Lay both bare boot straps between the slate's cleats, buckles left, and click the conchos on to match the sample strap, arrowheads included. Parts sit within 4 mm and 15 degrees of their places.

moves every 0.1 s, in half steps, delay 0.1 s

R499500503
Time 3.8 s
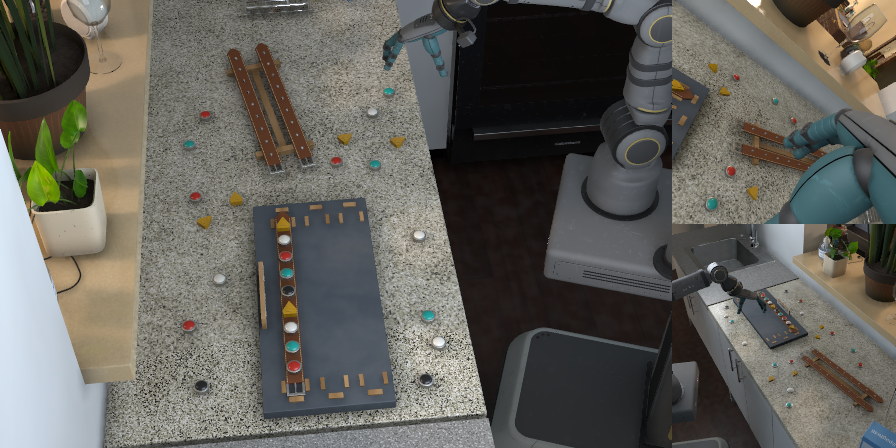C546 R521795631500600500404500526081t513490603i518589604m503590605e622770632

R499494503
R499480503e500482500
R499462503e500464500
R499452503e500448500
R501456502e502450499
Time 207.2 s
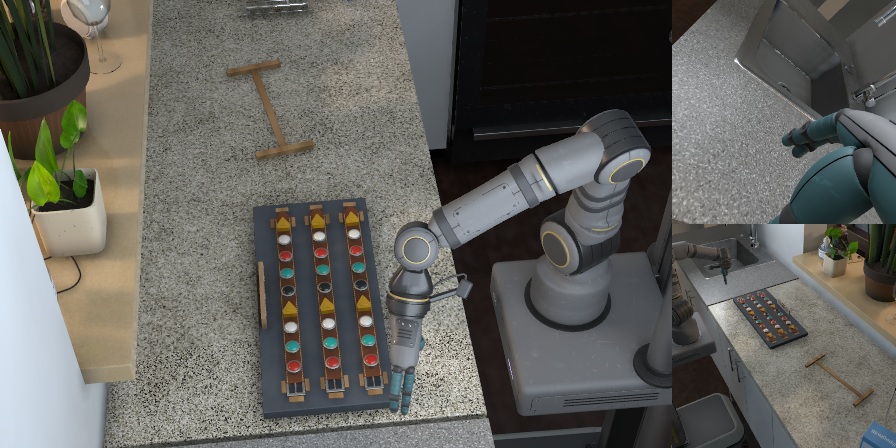C546 R512836492500600500475500403081t512489603i520589604m505589605e586762541

done
